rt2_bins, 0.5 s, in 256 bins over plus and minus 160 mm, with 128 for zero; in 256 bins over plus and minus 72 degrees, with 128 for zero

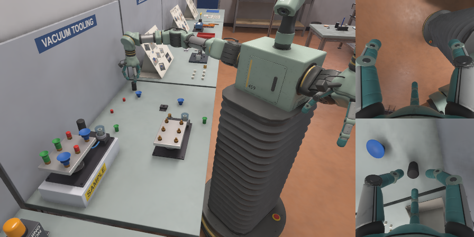R 292 -766 79, 0 0 -100, -23 -97 0, 54, tips 0 -35 146, 30 17 146, -30 17 147. L 268 324 346, 0 0 -100, 0 -100 0, 142, tips 0 82 147, 71 -41 147, -71 -41 147. Base. Camera 904 443 700, -51 -64 -57, -78 62 1

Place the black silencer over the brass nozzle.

0 129 129 128 128 128 128 159 128 128 128 128 128 128 128 128 128 128 128 128 128 128 128 0 128 128 128 128 128 128 128 128 128 128 128 128
